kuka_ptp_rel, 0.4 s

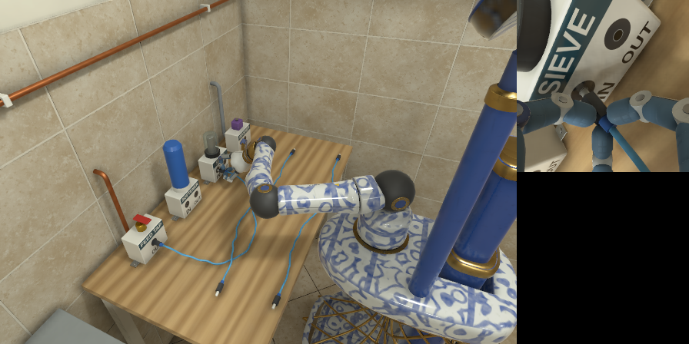R joints -30 95 -83 101 144 75 97, 687 -151 50, 74 3 -68, -68 -1 -74, 12, tips 0 -15 131, 13 5 131, -12 6 132. Torso joints 528. Camera 81 756 907, 35 -70 -63, -91 -42 -3

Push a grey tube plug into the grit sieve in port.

PTP_REL {A1 0.12, A2 -0.04, A3 0.02, A4 -0.10, A5 -0.03, A6 -0.01, A7 -0.03}
GRIP(0.0)
SET_thumb({thumb_x 0.0, thumb_y 1.3, thumb_z -0.5})
SET_index({index_x -2.5, index_y -1.5, index_z -2.0})
SET_middle({middle_x 1.1, middle_y -2.9, middle_z -1.8})
